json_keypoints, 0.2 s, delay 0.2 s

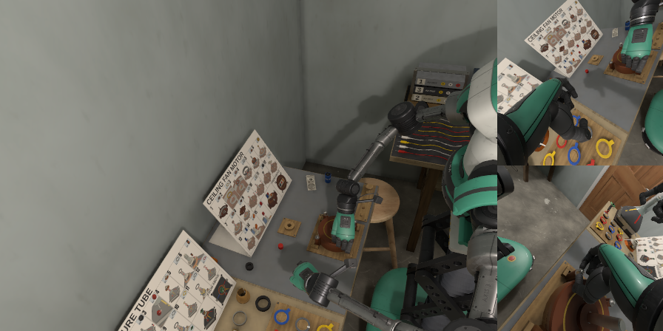R 350 73 58, 0 0 -100, -15 99 0, 2, tips 18 35 106, 18 61 108, 6 43 74, -10 40 66, -21 39 59. L 401 320 188, -11 -14 -98, -82 58 1, 31, tips 16 -15 107, 16 -78 108, 6 -44 75, -10 -40 66, -22 -39 59. Base. Camera 238 836 1235, 37 -62 -70, -91 -39 -13
{"right": {"points": [350.7, 72.6, 178.0, 352.2, 61.8, 57.9, 348.8, 83.9, 58.0], "thumb": [18.0, 34.9, 106.3], "index": [17.9, 61.4, 108.0], "middle": [6.3, 43.1, 73.7], "ring": [-9.5, 40.4, 65.6], "little": [-21.0, 39.4, 59.1]}, "left": {"points": [413.7, 336.2, 306.3, 379.7, 334.2, 188.4, 421.3, 304.8, 187.9], "thumb": [15.7, -15.1, 107.2], "index": [15.8, -78.5, 107.6], "middle": [6.5, -43.6, 74.6], "ring": [-9.9, -40.1, 66.2], "little": [-21.5, -38.9, 59.4]}, "base": [0.0, 0.0, 0.000]}

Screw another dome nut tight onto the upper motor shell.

{"right": {"points": [350.6, 73.3, 178.9, 352.2, 64.8, 58.8, 347.2, 84.1, 59.0], "thumb": [19.0, 44.8, 100.2], "index": [20.2, 49.6, 101.5], "middle": [6.3, 43.1, 71.4], "ring": [-9.5, 40.4, 63.4], "little": [-21.0, 39.3, 57.3]}, "left": {"points": [413.5, 336.1, 306.4, 379.3, 334.1, 188.5, 421.3, 304.4, 188.1], "thumb": [15.8, -15.2, 108.0], "index": [15.7, -78.3, 108.4], "middle": [5.7, -44.1, 74.6], "ring": [-10.0, -40.2, 65.7], "little": [-21.3, -38.9, 59.4]}}
